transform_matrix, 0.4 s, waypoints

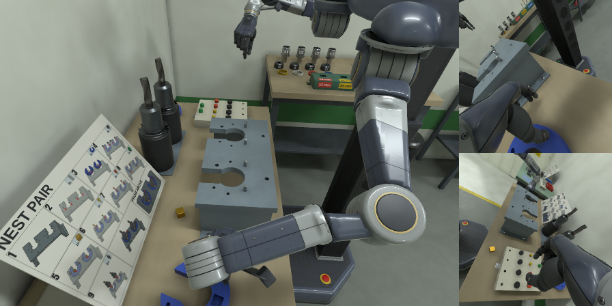R 342 -362 291, 0 0 -100, 34 94 0, 20, tips 15 22 125, 15 72 126, 7 43 74, -10 40 66, -21 39 60. L 368 425 46, 0 -1 -100, 28 96 -1, 72, tips 15 -3 125, 24 -90 126, 6 -90 125, -10 -40 66, -21 -39 60. Base. Camera 379 738 656, 1 -77 -64, -100 -5 3
right matrix: -0.940 0.341 0.001 0.342 0.341 0.940 0.003 -0.362 0.000 0.003 -1.000 0.291; gripper: 0.020; thumb: 0.015 0.022 0.125; index: 0.015 0.072 0.126; middle: 0.007 0.043 0.074; ring: -0.010 0.040 0.066; little: -0.021 0.039 0.060
left matrix: -0.959 0.284 -0.005 0.368 0.284 0.959 -0.007 0.425 0.003 -0.008 -1.000 0.046; gripper: 0.072; thumb: 0.015 -0.003 0.125; index: 0.024 -0.090 0.126; middle: 0.006 -0.090 0.125; ring: -0.010 -0.040 0.066; little: -0.021 -0.039 0.060
base: 0.000 0.000 0.000

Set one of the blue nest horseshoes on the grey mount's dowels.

right matrix: -0.940 0.341 0.000 0.342 0.341 0.940 0.004 -0.362 0.001 0.003 -1.000 0.291; index: 0.015 0.071 0.126; ring: -0.010 0.040 0.065
left matrix: -0.952 0.305 -0.004 0.432 0.305 0.952 0.001 0.434 0.004 0.000 -1.000 0.046; index: 0.024 -0.090 0.125; ring: -0.010 -0.041 0.066; little: -0.021 -0.038 0.059
